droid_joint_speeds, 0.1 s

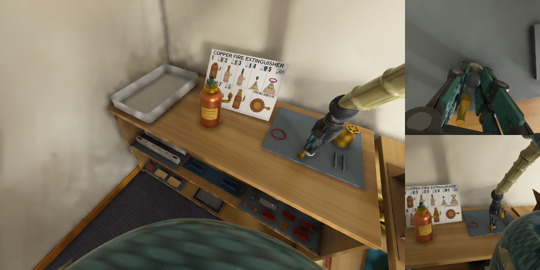R joints 136 23 0 108 -33 -30 63, 692 -381 46, 0 0 -100, -77 -64 0, 20. Torso joints 569. Camera 127 15 656, 66 13 -74, 20 -98 0

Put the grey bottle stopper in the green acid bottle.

[0.10, 0.00, -0.01, 0.03, 0.02, -0.07, -0.02, 0.91, 0.001]
